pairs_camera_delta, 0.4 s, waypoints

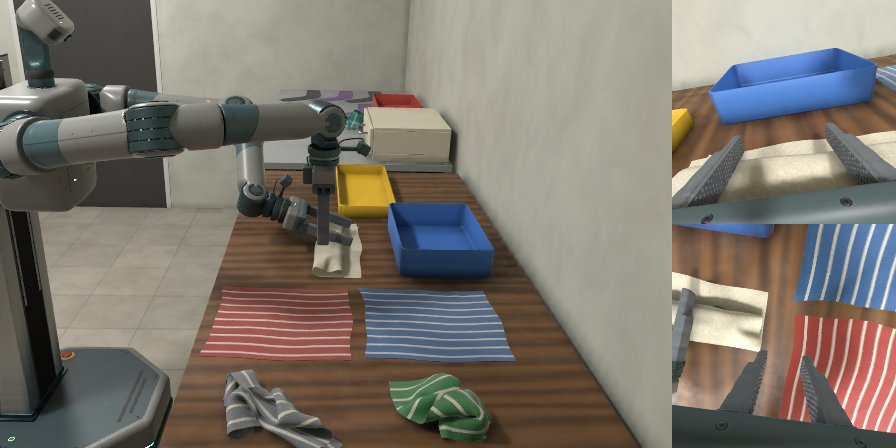R -28 24 1407, -2 93 37, 1 37 -93, 45. L 29 20 1659, 94 31 13, 0 38 -93, 109. Base. Camera 676, 2 -93 -37

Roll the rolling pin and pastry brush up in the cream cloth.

R: position x=+1 y=+1 z=+0 | L: position x=+9 y=+7 z=+4 rotation rx=-0.4 ry=-0.2 rz=+0.3 grip=+1 | base forward=+0 left=+0 turn_left=+0.0
